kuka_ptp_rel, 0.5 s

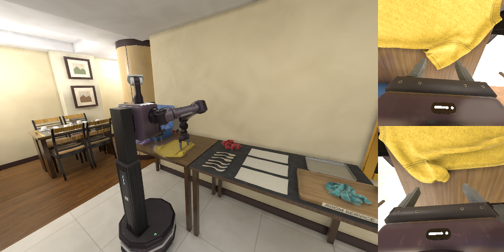R joints 107 43 -126 120 -63 -1 72, 389 -182 92, 0 0 -100, 100 1 0, 110. L joints 104 39 -126 121 -61 -4 77, 375 160 76, 0 0 -100, -100 -1 0, 74. Torso joints 751. Base. Camera -664 -966 656, 80 55 -26, 56 -83 -3

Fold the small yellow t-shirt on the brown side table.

L: PTP_REL {A1 -9.21, A2 6.46, A3 1.97, A4 -5.16, A5 0.92, A6 -5.61, A7 -11.01}
L: GRIP(65.4)
